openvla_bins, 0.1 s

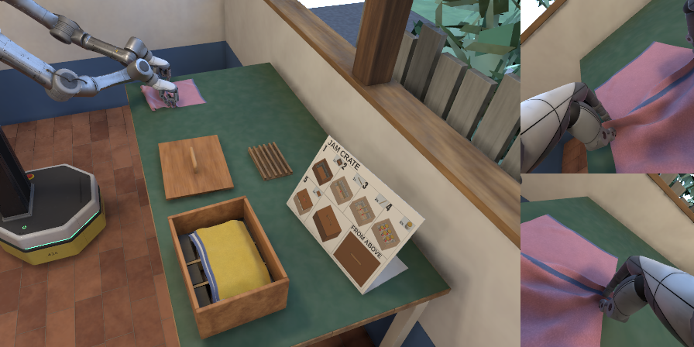R -431 -338 1862, 1 73 68, 97 -16 16, 0, tips 17 39 132, 18 61 134, 7 47 76, -11 44 67. L -498 -477 2008, 0 73 69, -94 23 -25, 0, tips 16 -36 132, 18 -56 133, 7 -48 71, -11 -45 63. Base. Camera 1046, 2 -73 -68

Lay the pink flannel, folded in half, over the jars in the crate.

128 127 127 128 128 128 24 128 126 128 128 132 129 128 128 128 128 128 129 128 128 128 128 128 128 0 129 120 125 130 136 125 128 128 128 128 128 128 128 128 128
